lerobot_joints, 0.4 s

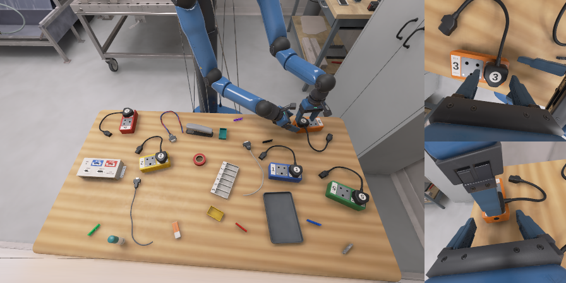R joints -11 18 78 44 -63 121, 626 28 910, 40 70 -59, 87 -49 0, 88. L joints -14 41 60 1 -99 164, 654 75 929, 3 -2 -100, -50 -87 0, 66. Torso joints 716. Base. Camera 879 -651 1701, -44 30 -85, 59 81 -3
{"right_j1.pos": -10.8, "right_j2.pos": 17.8, "right_j3.pos": 78.1, "right_j4.pos": 44.0, "right_j5.pos": -62.6, "right_j6.pos": 121.4, "right_grip.pos": 94, "left_j1.pos": -13.6, "left_j2.pos": 40.9, "left_j3.pos": 59.9, "left_j4.pos": 0.6, "left_j5.pos": -99.0, "left_j6.pos": 164.0, "left_grip.pos": 70, "t1.pos": 715.6, "forward.pos": 0.0, "left.pos": 0.0, "turn_left.pos": 0.0}

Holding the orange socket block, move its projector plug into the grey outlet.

{"right_j1.pos": -13.5, "right_j2.pos": 21.5, "right_j3.pos": 68.0, "right_j4.pos": 45.4, "right_j5.pos": -56.0, "right_j6.pos": 118.3, "right_grip.pos": 94, "left_j1.pos": -13.7, "left_j2.pos": 41.1, "left_j3.pos": 55.0, "left_j4.pos": 0.6, "left_j5.pos": -94.2, "left_j6.pos": 164.1, "left_grip.pos": 70, "t1.pos": 715.6, "forward.pos": 0.0, "left.pos": 0.2, "turn_left.pos": 0.0}
